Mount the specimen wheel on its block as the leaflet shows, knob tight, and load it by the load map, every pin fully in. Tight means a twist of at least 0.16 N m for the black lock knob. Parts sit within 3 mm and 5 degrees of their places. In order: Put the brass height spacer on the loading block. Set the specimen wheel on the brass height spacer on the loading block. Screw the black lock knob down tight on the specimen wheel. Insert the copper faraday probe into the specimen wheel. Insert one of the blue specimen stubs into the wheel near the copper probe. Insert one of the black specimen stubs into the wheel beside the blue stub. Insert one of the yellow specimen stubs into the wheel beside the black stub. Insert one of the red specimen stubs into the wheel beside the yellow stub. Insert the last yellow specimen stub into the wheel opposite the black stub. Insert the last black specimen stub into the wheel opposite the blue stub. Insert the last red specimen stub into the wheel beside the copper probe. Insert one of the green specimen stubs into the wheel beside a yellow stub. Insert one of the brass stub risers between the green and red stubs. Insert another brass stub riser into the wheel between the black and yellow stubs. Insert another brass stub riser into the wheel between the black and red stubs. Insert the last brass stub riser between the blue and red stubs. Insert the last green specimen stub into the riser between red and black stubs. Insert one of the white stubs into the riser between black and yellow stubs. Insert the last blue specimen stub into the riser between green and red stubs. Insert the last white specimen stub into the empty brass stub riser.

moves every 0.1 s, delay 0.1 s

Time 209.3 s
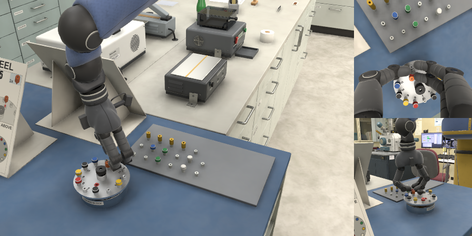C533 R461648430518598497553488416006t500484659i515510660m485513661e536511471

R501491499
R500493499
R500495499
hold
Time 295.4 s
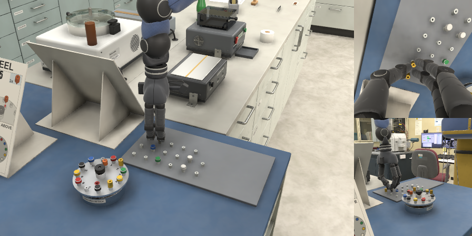C533 R484654468499600490490490401002t500486676i515513679m485508677e570527529

R499479496e497488499
R491474485500502500500
R482473472500504500500
R473474458500506500500
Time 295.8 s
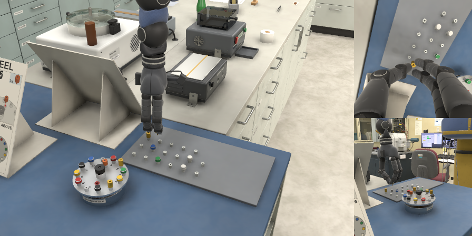C533 R482645464498600490488490401001t500486677i515513679m485508677e569523529

R467477449500507499500e465495459
R464481445500507500500e462496453
R464486446501507500500e465500450
R464491445501508500500e467503446
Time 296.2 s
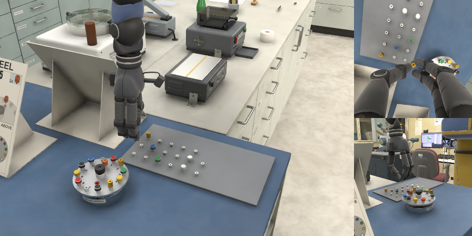C533 R468637444498600490479490403001t500486677i515513679m485508677e557520514

R464496445500508501500e468506444
R464498445500507501500
R465500447500507501500
R472506455501506501500
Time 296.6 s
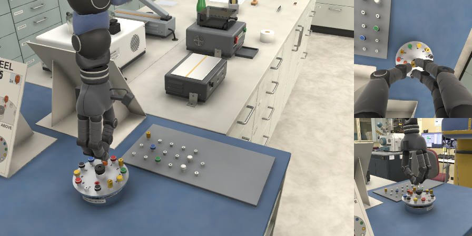C533 R450635418498600491467490406001t500486677i515513679m485508677e540522484

R479512467501504501500
R489514483
R497512495
R501507500
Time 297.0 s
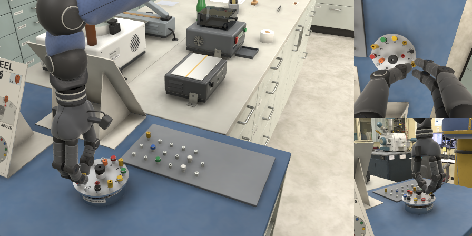C533 R444640410497600492463491407001t500486677i515513679m485508677e536525472

R502503500
hold
hold
hold
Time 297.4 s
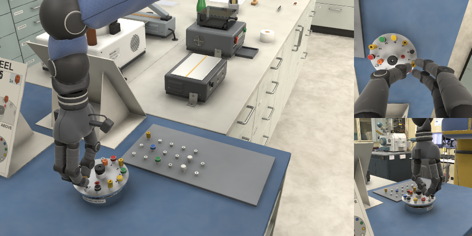C533 R444642410497600491464491407001t500486677i515513679m485508677e537527472

hold
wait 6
R501499498
R501500497
R501501498
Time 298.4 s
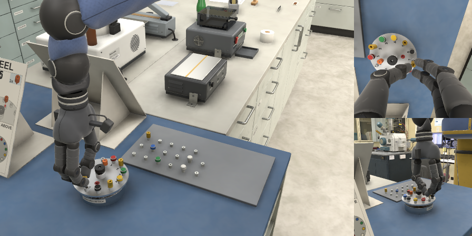C533 R444642410497600491464491407001t500486677i515513679m485508677e537527472

R501502499
R501503499
R501504498
R501504498
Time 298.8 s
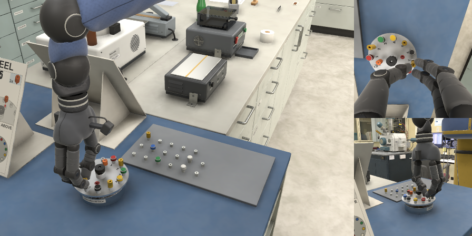C533 R444643410497600491463491407001t500486677i515513679m485508677e537528471

R501504499
R501502499
R501501499
hold
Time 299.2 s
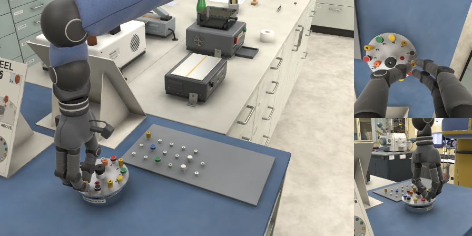C533 R444645409497600491463491407001t500486677i515513678m485508677e537529471

hold
hold
hold
Rt500501499i500498499
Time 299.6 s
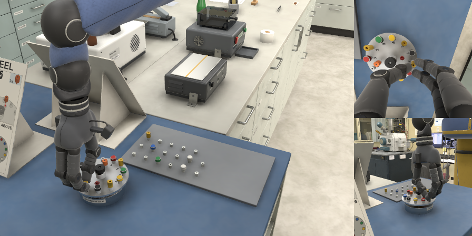C533 R444646409497600491464491407001t500487676i515513678m485508677e537529471

Rt500499500i500499500
Rt500498500i500501500m500502500
Rt500497500i500503500m500503500
Rt500496500i500504500m500505500
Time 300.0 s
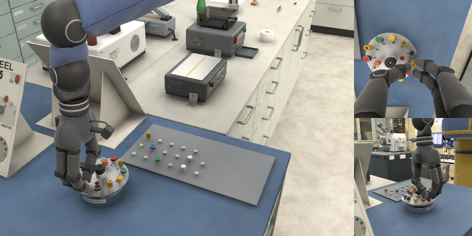C533 R444646410497600491464491407004t500485677i515514679m485509677e537529471

Rt500495500i500505499m500507500
Rt500497500i500503500m500507501
hold
R501496498m500503501
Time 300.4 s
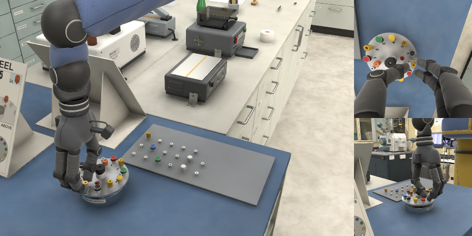C533 R444646410497600491464491407015t500480676i515518678m485516678e537529471

R502491499
R504485503
R508480511e503488514
R515482524e509488529
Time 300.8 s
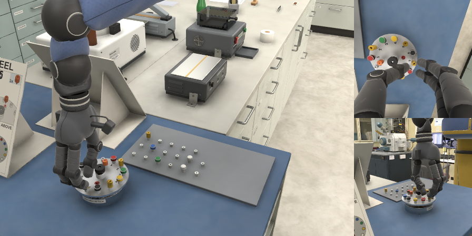C533 R445642410496600491464491407016t500480676i515519679m485518678e537528473

R525489540e517493545
R532495552e524498555
R535498558e529499558
R536502560e531501556
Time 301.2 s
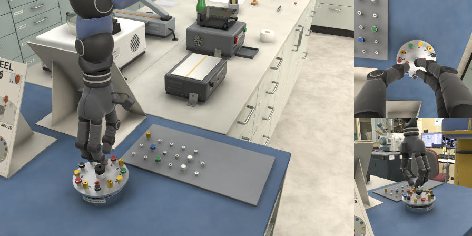C533 R456638428496600492464491407016t500480676i515519679m485518678e544523492

R534503560e531501551
R532506559e533502547
R529510559e532504542
R524514555e530506535
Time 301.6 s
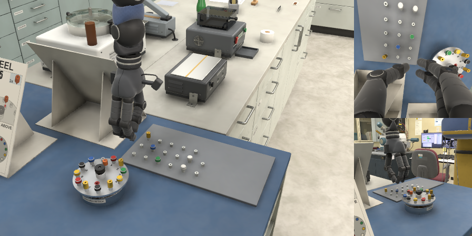C533 R469640454496600491464490407016t500480676i515519679m485518678e558523515

R518516547e524508526
R512516532e515509515
R506515515e505509504
R502510503
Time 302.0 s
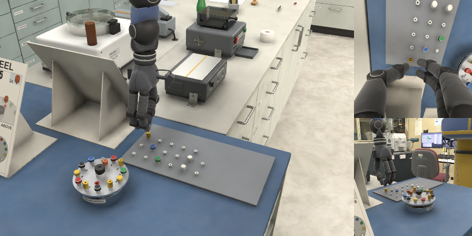C533 R476647472496600491464490407016t500480676i515519679m485518678e569525528

R501504499
R501500499
hold
hold
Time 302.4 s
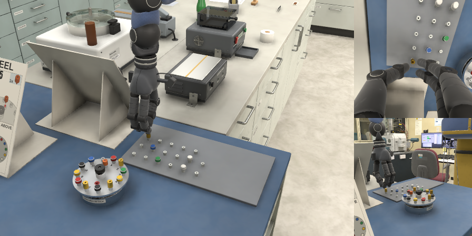C533 R476650473497600491464491407016t500480676i515519679m485518678e569526528

hold
hold
hold
hold
hold
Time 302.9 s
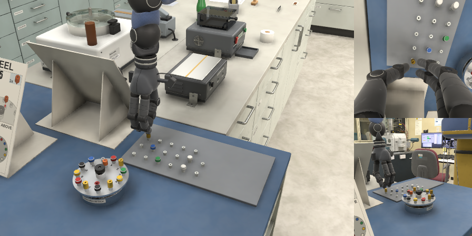C533 R476650473497600491464491407016t500480676i515519679m485518678e569526528

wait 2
R501501498
R501504498
R500507498
R500508499
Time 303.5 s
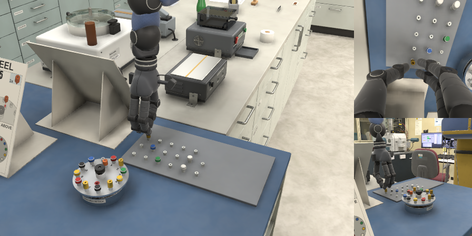C533 R476651473497600491464491407016t500480676i515519679m485518678e569527528

R501508499
R501506499
R501503498
R501501498
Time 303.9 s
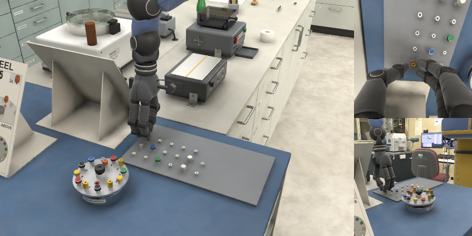C533 R476655473497600491463491407016t500480676i515519679m485518678e569529527

hold
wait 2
Rt500505500i500494499m500495500
hold
Rt500505500i500494500m500495500
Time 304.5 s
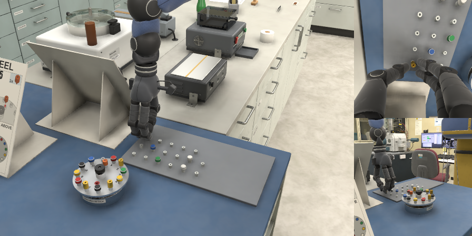C533 R476655472497600491464491407014t500481676i515517678m485517678e569530527

Rt500505500i500496500m500495500
Rt500499500i500501500m500495500
Rt500499500i500501500m500495500
Rt500503499i500497499m500499499
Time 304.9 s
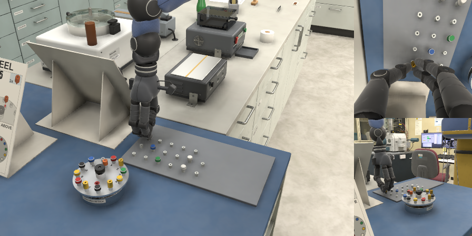C533 R476655472497600491464491407004t500485677i515514678m485510678e569530527

Rt500505499i500495499m500500499
hold
hold
hold
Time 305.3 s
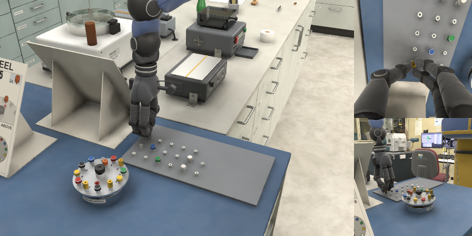C533 R476655472497600491464491407002t500487677i515513679m485509677e569530527

Ri500495498
hold
hold
R501495499
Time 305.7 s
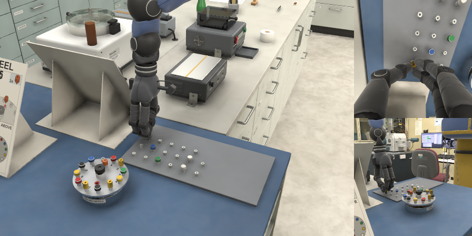C533 R476655472497600491464491407002t500487677i515513678m485509677e569530527

R501490499
R500484498500501500500
R499481495500502500500
R496478484500506500500
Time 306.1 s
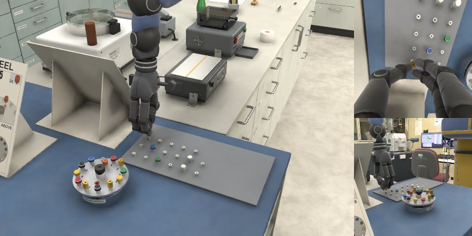C533 R476651472496600491463490408002t500487677i515513678m485509677e569528528

R491477472500510500500
R483477462500514500500e478495477
R477479459500517500500e474496471
R472480459500518500500
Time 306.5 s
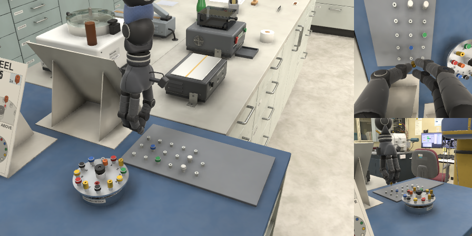C533 R471642460495600492448490415002t500487677i515513678m485509677e565525523

R469482461500519500500
R467487462501518500500
R467493462501517500500
R474503468500514500500
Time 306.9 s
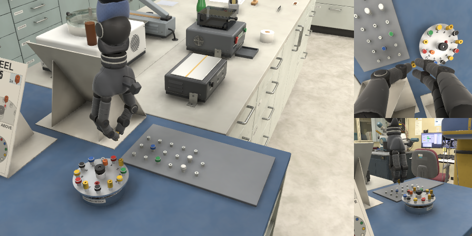C533 R457636444493600493427491432002t500487677i515513678m485509677e553525508

R483512477500510501500
R492514488e493510484
R498510496e495506491
R501505499
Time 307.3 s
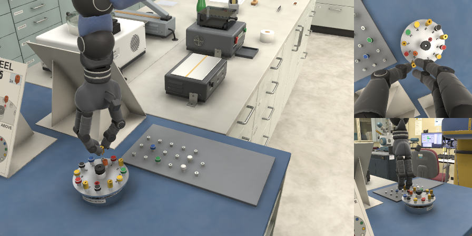C533 R450641437493600494420491441002t500487677i515513678m485509677e547529496

hold
R501499499
hold
hold
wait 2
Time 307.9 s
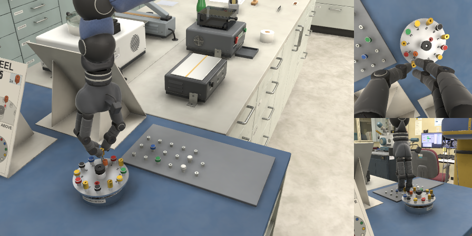C533 R450642437492600494420490441002t500487677i515513678m485509677e547529496

hold
R501500498
R500501497
R500501498
R501501498
R501502499
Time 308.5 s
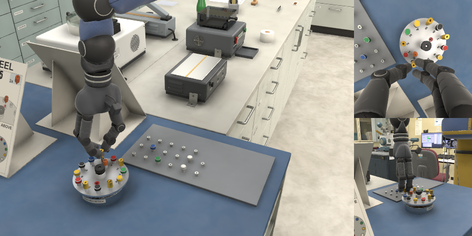C533 R450643436492600494420490441002t500487677i515513678m485509677e547530496

R501504499
R501504499
R501504498
R501502498
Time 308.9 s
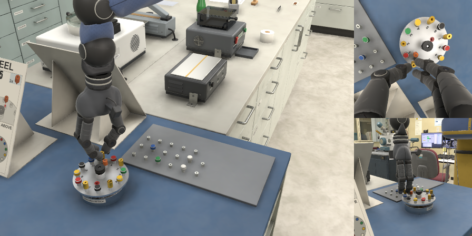C533 R450645436492600494420490441002t500487677i515513678m485509677e547531495

R501501499
R501500499
hold
hold
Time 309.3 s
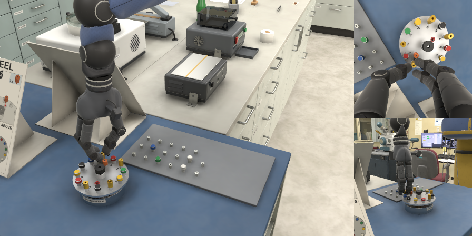C533 R450646436492600494420490441002t500487677i515513678m485509677e547532495

Ri500497499
Rt500501500i500499500
Rt500499500i500501500m500501500
Rt500498500i500502500m500503500
Rt500496500i500503500m500504500
Rt500495500i500504500m500505500
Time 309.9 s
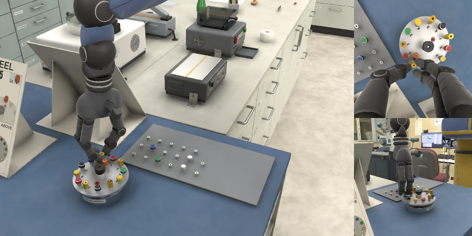C533 R450646436492600494420490441004t500485677i515514679m485510677e547532495

Rm500506501
Rm500505501
hold
Rm500502500
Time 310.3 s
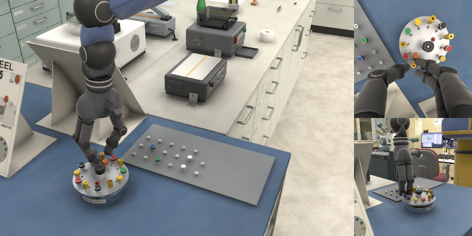C533 R450646436492600494420490441014t500481677i515518679m485516678e547532495

R501498499
R501495499
R502490499500499500500
R505485500500496500500
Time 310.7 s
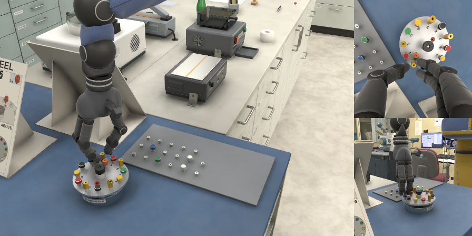C533 R450645436492600494420490441015t500480677i515518679m485518678e547532496

R510482501500493500500
R523484505500488500500
R535488509500484500500e514490528
R544496511500481500500e519491533
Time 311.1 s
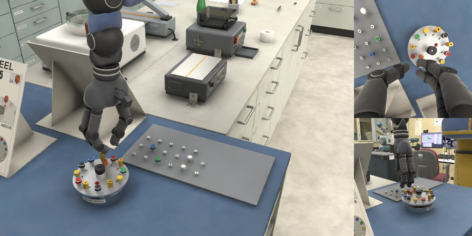C533 R457639438493600493429490431015t500481677i515518679m485518678e549528501

R547503511500480499500e522499532
R546512511500480499500e522506529
R542518510500480499500e519507524
R534523507500484499500e515511517
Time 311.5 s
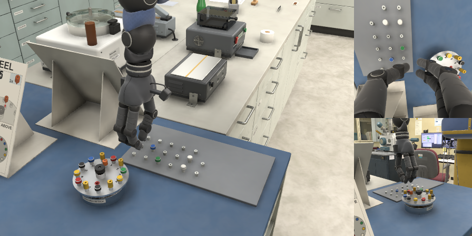C533 R476641443494600492451490413015t500480677i515518679m485518678e559525516

R523522504499490499500e510513510
R513518502500495499500e505510504
R505512500e501506500
R501505498e499505498
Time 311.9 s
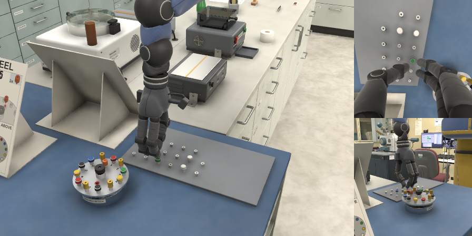C533 R484651445496600491463490407015t500480677i515518679m485518678e563530521

hold
hold
hold
hold
R501499499
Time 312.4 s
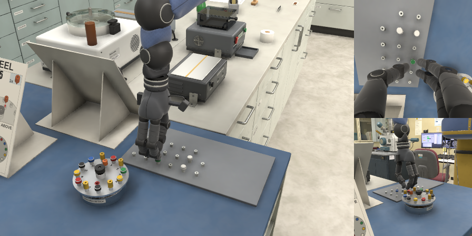C533 R484651446496600491463491408015t500480677i515518679m485518678e563530521

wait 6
R501501499
R501504499
R501508499
R501509499
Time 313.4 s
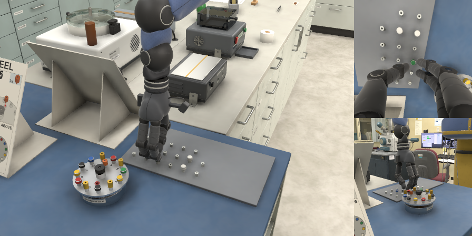C533 R484653446496600491463491408015t500480677i515518679m485518678e563531521

R501508499
R500506499
R500504499
hold
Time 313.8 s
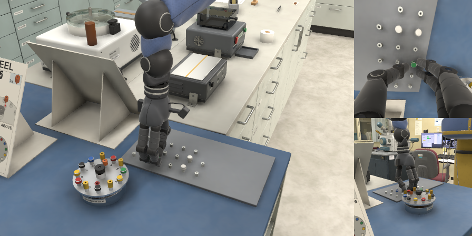C533 R484657446496600491463491407015t500480677i515518679m485518678e563533520

R501500499
hold
hold
hold
Rt500506499i500494499m500495500
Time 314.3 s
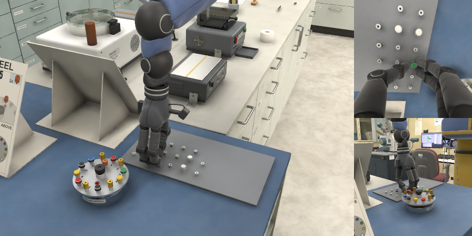C533 R484657446496600491463491408015t500480677i515518679m485518678e563534520

hold
Rt500505500i500494500m500495500
Rt500499500i500500499m500495500
Ri500500499m500495500
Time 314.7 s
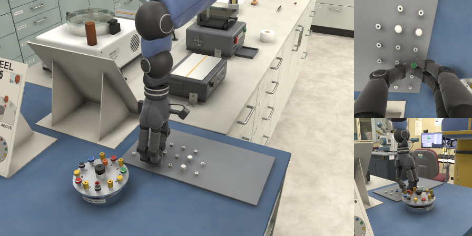C533 R484657446496600491463491408007t500485677i515515679m485513678e563534520

Rm500495500
Rt500502499i500498499m500500499
Rt500504499i500496499m500500499
hold
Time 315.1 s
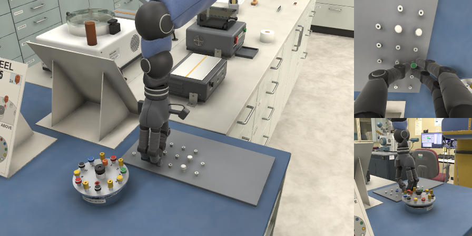C533 R484657446496600491463491408006t500484676i515516678m485509677e563534520

hold
hold
hold
R501494499
R501490499
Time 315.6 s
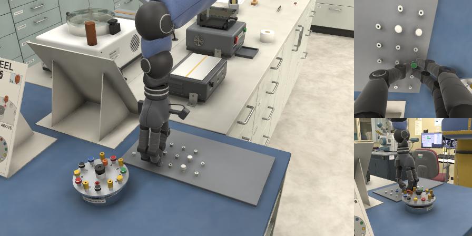C533 R484657446496600491463491408005t500485676i515515678m485509677e563534520

R500485498
R499481497
R493474492
R485469485500499500500e488483488
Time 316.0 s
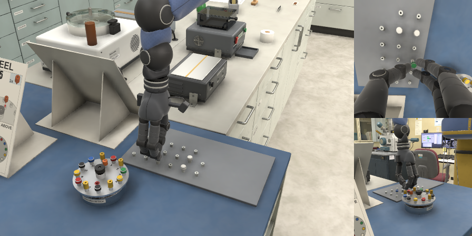C533 R483649445496600491463490408005t500485676i515515678m485509677e563530520

R477469477500498500500e479482477
R471472472500498499500
R467479468500498499500
R464486466500498500500
